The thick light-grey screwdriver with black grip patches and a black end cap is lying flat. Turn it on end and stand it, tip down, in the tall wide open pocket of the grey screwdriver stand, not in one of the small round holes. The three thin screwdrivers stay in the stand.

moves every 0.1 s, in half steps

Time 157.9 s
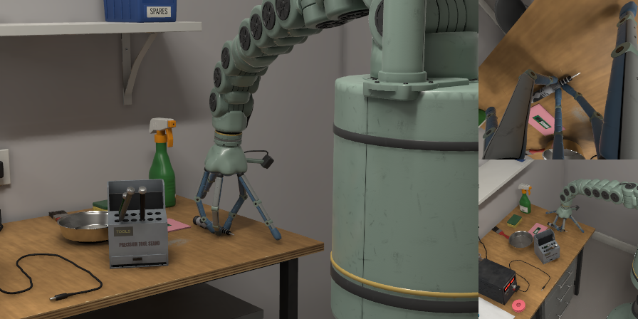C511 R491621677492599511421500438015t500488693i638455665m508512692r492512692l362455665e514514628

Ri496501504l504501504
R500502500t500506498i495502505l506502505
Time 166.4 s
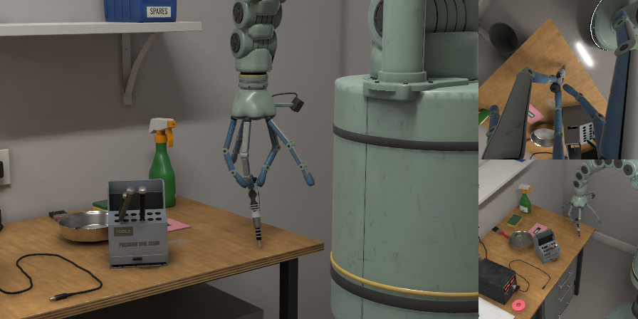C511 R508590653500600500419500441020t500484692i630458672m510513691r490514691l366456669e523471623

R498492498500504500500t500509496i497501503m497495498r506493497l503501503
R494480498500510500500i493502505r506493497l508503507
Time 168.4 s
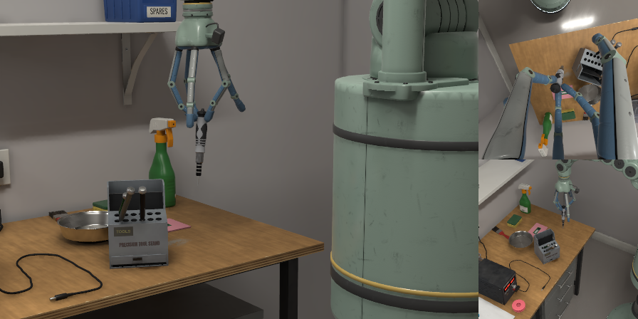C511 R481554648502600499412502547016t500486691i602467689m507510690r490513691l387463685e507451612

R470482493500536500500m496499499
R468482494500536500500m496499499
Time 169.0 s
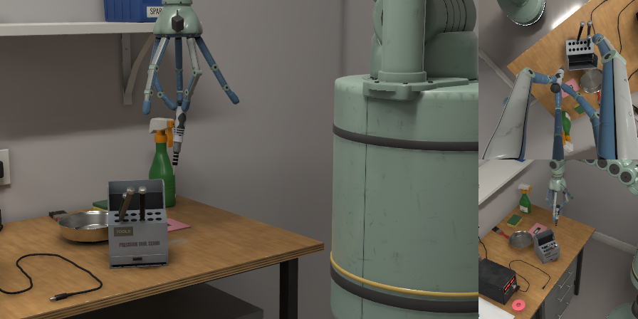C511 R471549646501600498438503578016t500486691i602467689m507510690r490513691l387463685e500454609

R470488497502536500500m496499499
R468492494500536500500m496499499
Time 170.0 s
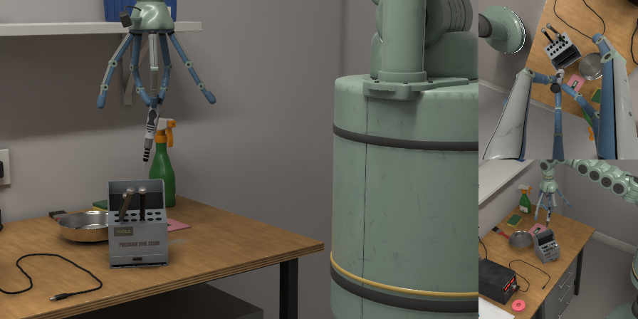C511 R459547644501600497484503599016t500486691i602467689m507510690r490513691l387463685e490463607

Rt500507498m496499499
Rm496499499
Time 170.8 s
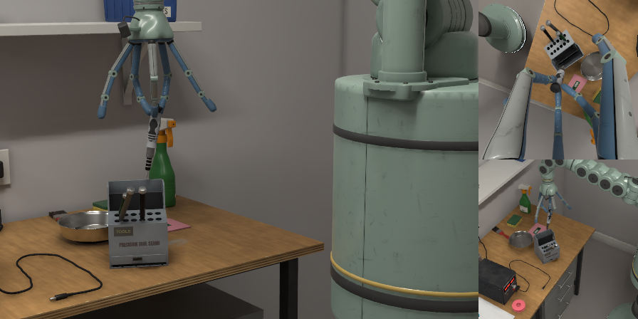C511 R459552644503600497484503599016t500486692i602467689m507510690r491513691l387463685e489467607

R498572500m496499499
R502572500500500500500m496500499
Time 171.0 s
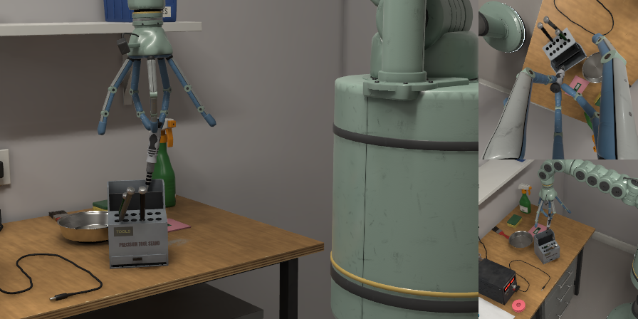C511 R459561644504600498484503599016t500486692i602467689m507510690r491513691l387463686e488471607

R500568500m496500499
R500558500m496500499
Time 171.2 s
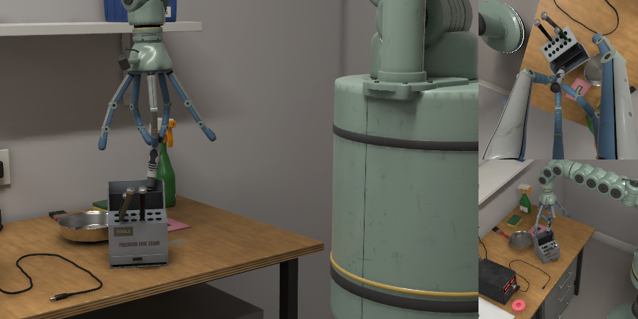C511 R459567644504600497484503599016t500486692i602467689m507510690r491513691l387463686e487475608

R500548502m496500499
R498538504m496500499
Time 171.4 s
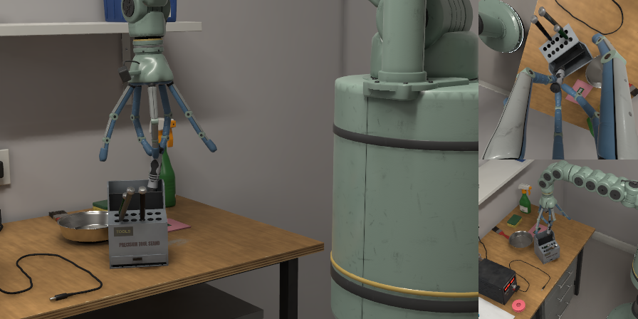C511 R459573645504600497484503599016t500486692i602467689m507510689r491513691l387463686e487479608

R498534502m496500499
R500532498m496500499
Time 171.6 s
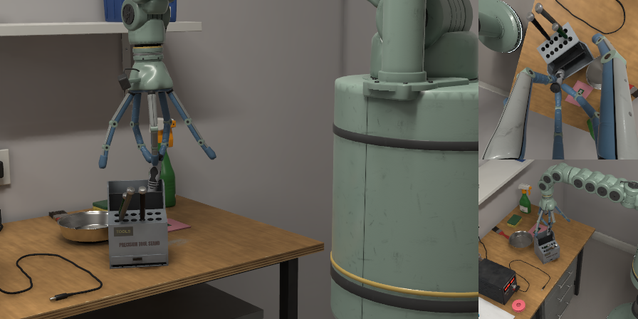C511 R458577645504600498484503599016t500486692i602467689m507510689r491513691l387463686e487482608

R502530498m496500499
R500524498m496500499
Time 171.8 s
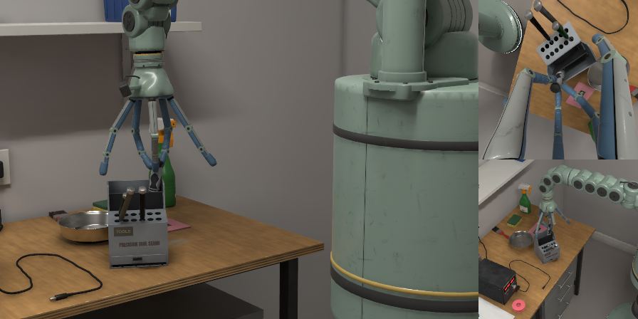C511 R459580644504600497484503599016t500486692i602467689m507510689r491513691l387463686e487484609

R500520500m496500499
R500514500m496500499
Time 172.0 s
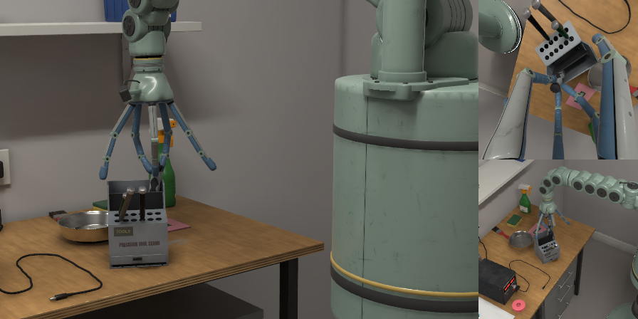C511 R459582644504600498484503599016t500486692i602467689m507510689r491513691l387463686e487485609

R500508500m496500500
R500504500m496500500
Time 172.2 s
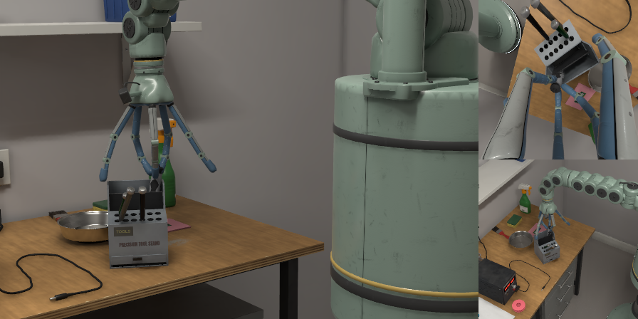C511 R459582644503600498484503599016t500486692i602467689m507510690r491513691l387463686e487486609

Rm496500499
Rm496500499
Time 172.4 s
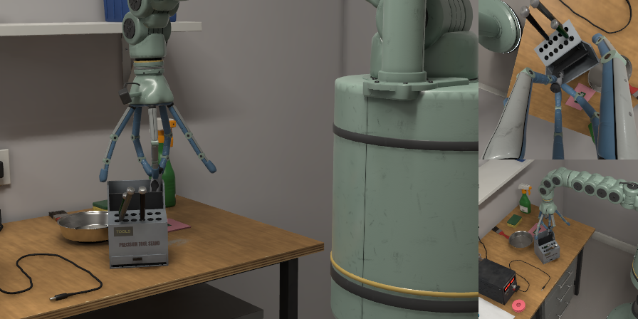C511 R459582644503600498484503599016t500486692i602467689m507510690r491513691l387463686e487486609

Rm496500499
Rt500506498m497500499r505493497l496499497
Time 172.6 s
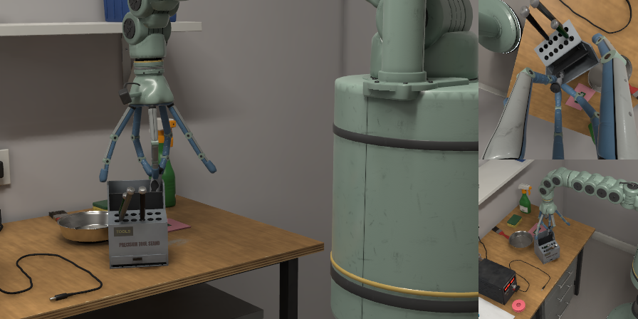C511 R459583644503600498484503599016t500486692i602467689m507510690r491513691l387463686e487486609

Rt500502499m499500500r502498499l498499499
Rt500499500m500501500r500501500l499500500
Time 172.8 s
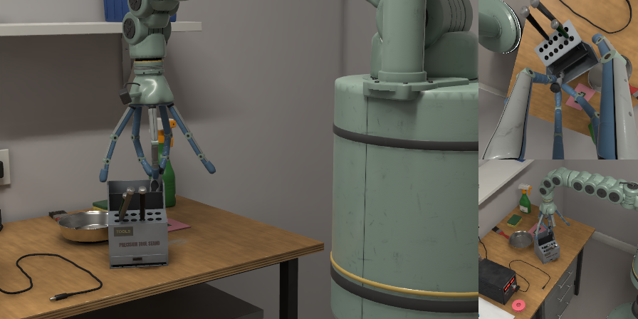C511 R459583644503600498484503599017t500485692i602467689m507510690r490513691l389464687e487486609

Rt500499500m501501500r499501500
Rt500498500m501502500r499501500
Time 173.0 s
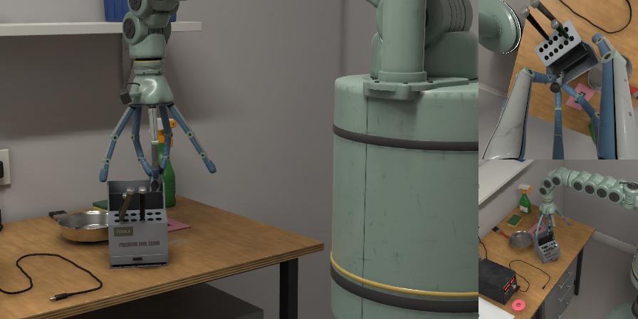C511 R459582644503600498484503599019t500484692i602467689m508511690r489514692l387463686e487486609

Rt500498500m502502500r499502500
Rt500494500i512496494m504506501r497504500l491497494
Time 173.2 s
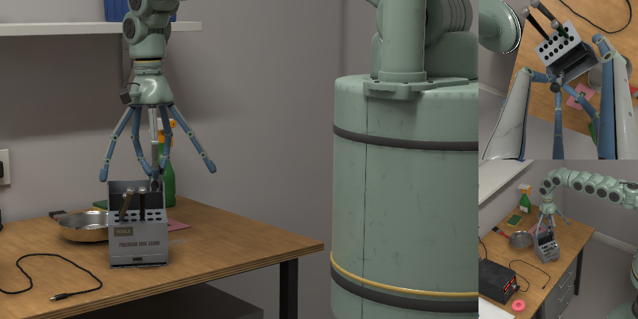C511 R459582644503600498484503599023t500482692i603467689m509513690r489516692l387463685e487486609

Rt500492500i523493487m506508501r496506500l485495489
Ri523492486r497504500
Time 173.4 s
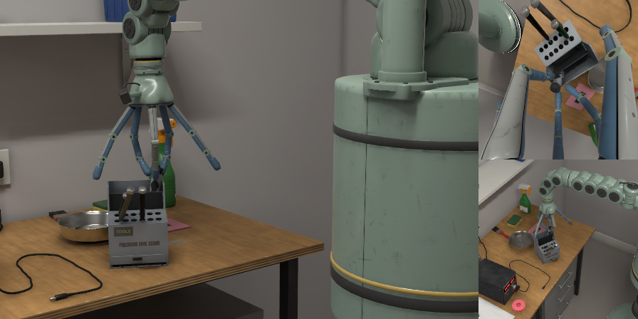C511 R459582644503600498484503599035t500476692i620461680m513518691r486519692l376460678e487486609

Ri519494487l488496491
R500498500i513496490l489496490
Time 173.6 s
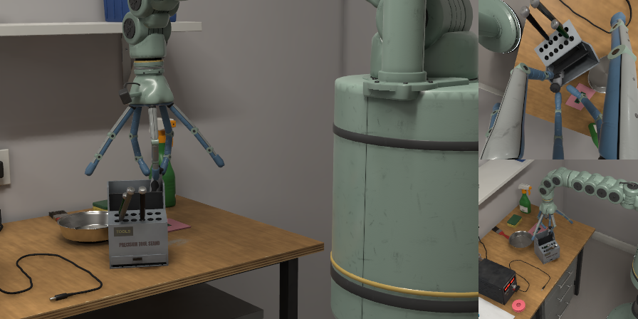C511 R459582644503600498484503599038t500475692i632457671m515520691r485520692l369458672e487486609

R500486500i508497493l491497492
R500470500t500498500i504499496m501502501r499502500
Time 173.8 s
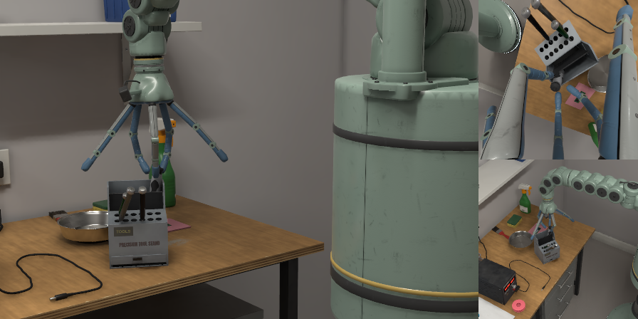C511 R459580645503600498484503599038t500475692i636456667m515520691r485520692l363456667e487485608

R500446500t500497500m502503501r498503500l498499498
R500424500t500498500i502499498m501502501r499502500
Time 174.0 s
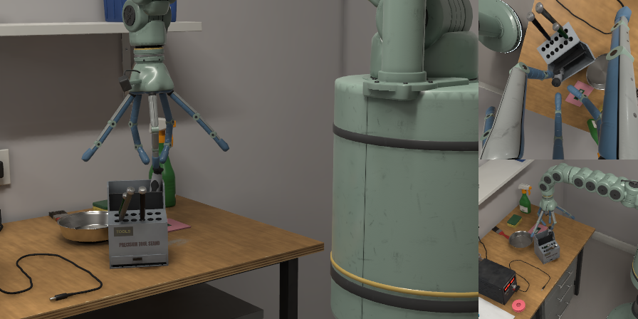C511 R459576644503600498484503599041t500473692i635456669m516522692r484522692l362455666e487481608

R498404500t500494500i505498495m504505500r496505500
R500396500t500492500i504499496m505507500r495507500
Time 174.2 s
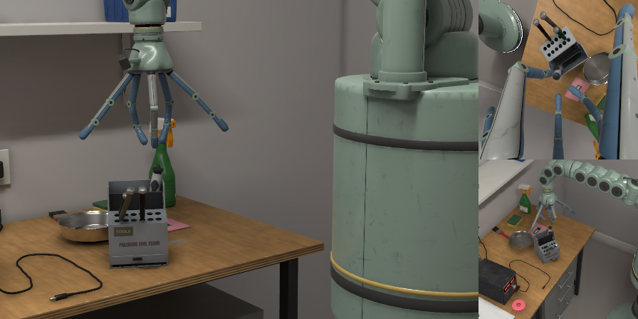C511 R458566645503600498484502599046t500471692i637456667m517523692r483524692l362455666e488473607

R502404500
R500420500i503499497e502470506
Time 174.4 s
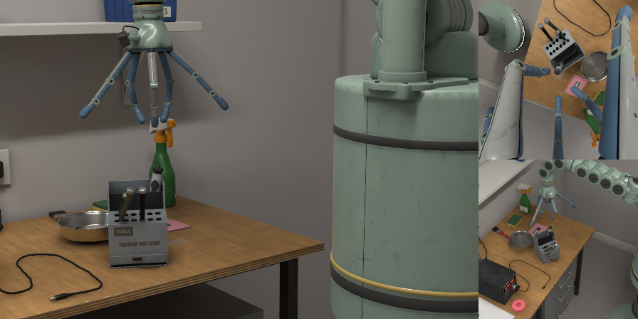C511 R459554644503600498483502599059t500464692i635456669m521529692r479529692l362455666e489467607

R500456500e500490508
R500486500e500502508
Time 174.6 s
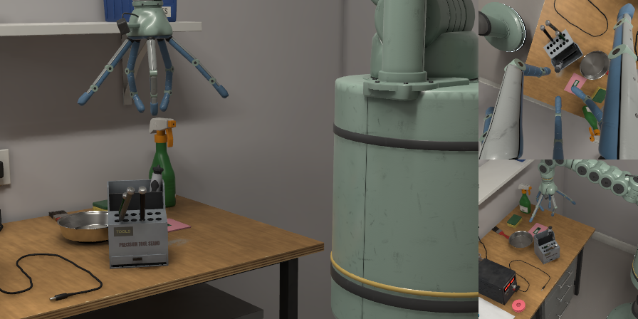C511 R458550645503600498484502599060t500464692i637456667m521529692r479529692l362455666e489465607

Ri502499498
hold
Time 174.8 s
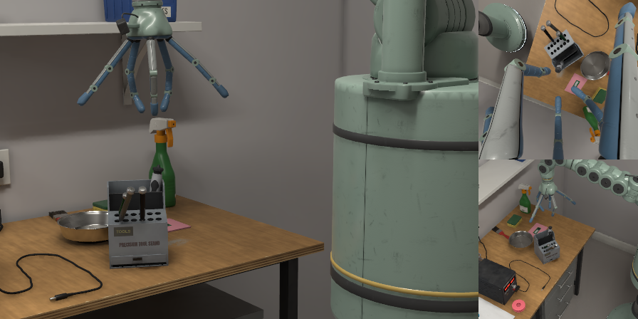C511 R459550644504600498484503599060t500464692i638455666m521529692r479529692l362455666e489465608

Ri501500499
hold
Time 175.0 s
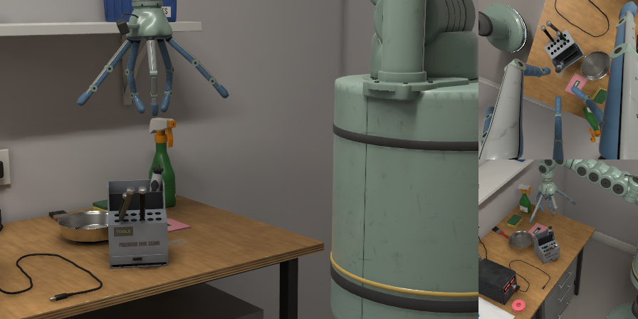C511 R459550644504600498484503599060t500464692i638455666m521529692r479529692l362455666e489466608

hold
R498498502
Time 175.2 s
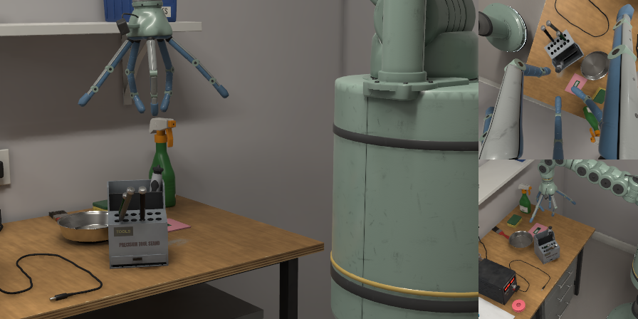C511 R459550644504600498484503599060t500464692i636456668m521529692r479529692l362455666e489466608

Ri503499497
Ri503499497
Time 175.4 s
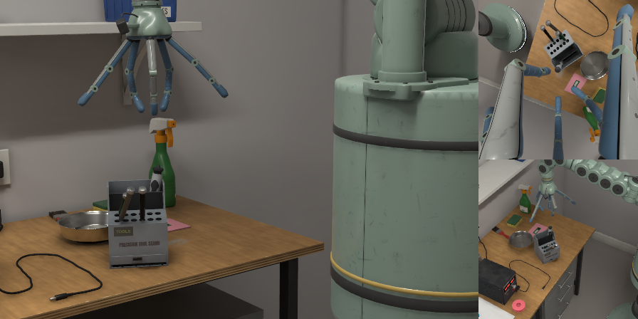C511 R458550645503600498484503599060t500464692i636456668m521529692r479529692l362455666e489466608

hold
hold
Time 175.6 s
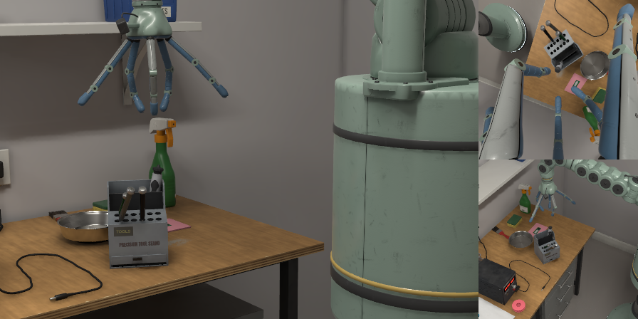C511 R458550645503600498484503599060t500464692i637456667m521529692r479529692l362455666e489466608

hold
hold
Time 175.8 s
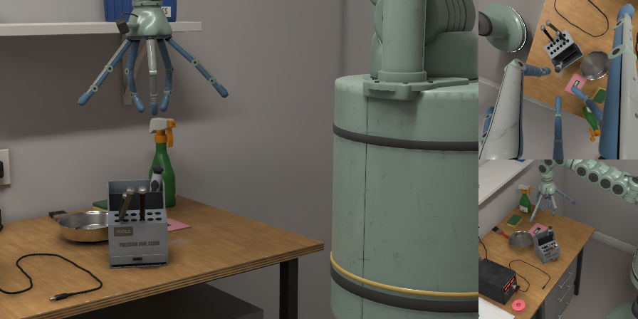C511 R458550645503600498484503599060t500464692i637456667m521529692r479529692l362455666e489466608

hold
hold
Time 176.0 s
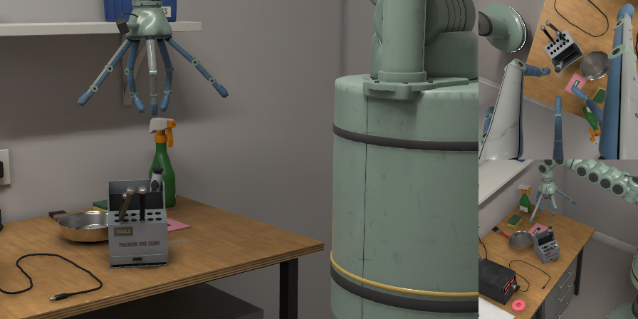C511 R458550645503600498484503599060t500464692i637456667m521529692r479529692l362455666e489466608

done
